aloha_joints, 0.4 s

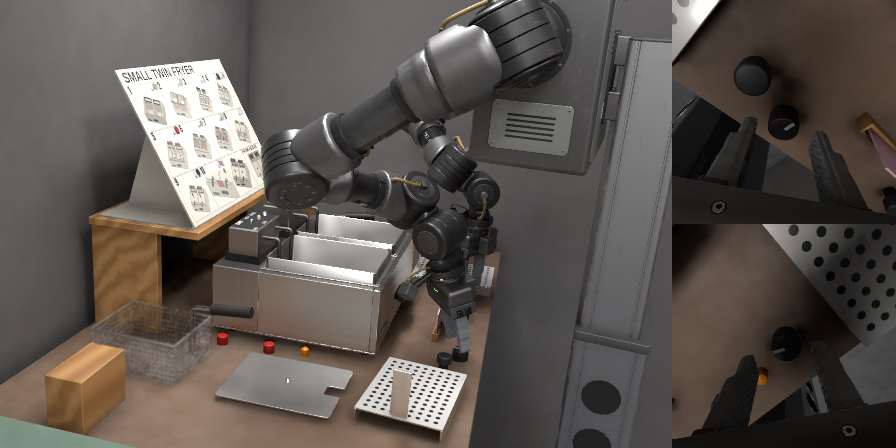R joints 61 19 -134 133 -67 -56 45, 185 -214 829, 0 0 -100, -37 -93 0, 46. L joints 58 5 -128 123 -54 -41 57, 137 63 823, -22 -17 -96, 63 -78 0, 46. Torso joints 869. Base. Camera -103 1234 1378, 37 -88 -29, -91 -41 6
[1.013, 0.084, -2.227, 2.140, -0.951, -0.710, 0.991, 0.42, 1.063, 0.333, -2.338, 2.313, -1.174, -0.974, 0.780, 0.42, 0.869, 0.000, 0.000, 0.000]

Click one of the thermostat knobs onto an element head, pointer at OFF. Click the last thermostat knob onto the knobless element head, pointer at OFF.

[0.927, 0.121, -2.182, 2.061, -0.955, -0.727, 0.881, 0.42, 0.950, 0.457, -2.218, 2.206, -1.108, -0.988, 0.507, 0.42, 0.869, 0.000, 0.000, 0.000]
